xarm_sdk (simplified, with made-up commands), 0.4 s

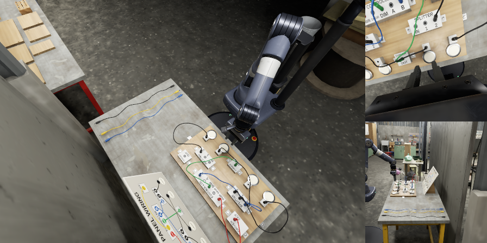R 398 173 154, 11 0 -99, 1 -100 0, 31. Base. Camera 841 326 1008, -32 -39 -87, -80 60 3
arm.set_servo_cartesian([398.2, 173.3, 153.6, -179.8, -6.4, 0.5])
arm.set_gripper_position(238)
base.move(0.0, 0.0, 0.0)

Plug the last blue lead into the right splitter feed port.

arm.set_servo_cartesian([399.9, 51.5, 153.3, -180.4, 11.2, 0.7])
base.move(0.0, -0.2, 0.0)
